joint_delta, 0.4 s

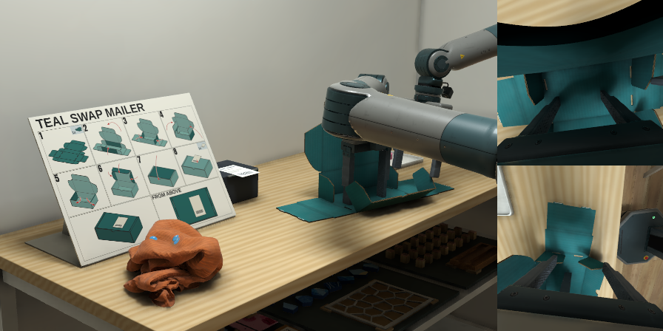R joints 122 41 -123 109 -65 64 -18, 572 -193 70, 2 18 -98, -96 27 3, 113. L joints 96 5 -94 77 -84 87 -124, 637 -67 15, 1 0 -100, -27 -96 0, 99. Torso joints 529. Base. Camera -262 1480 554, 61 -75 -26, -77 -63 1

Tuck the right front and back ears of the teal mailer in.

R463484516410565552427480 L484500492499491486498500 T498 B500500500
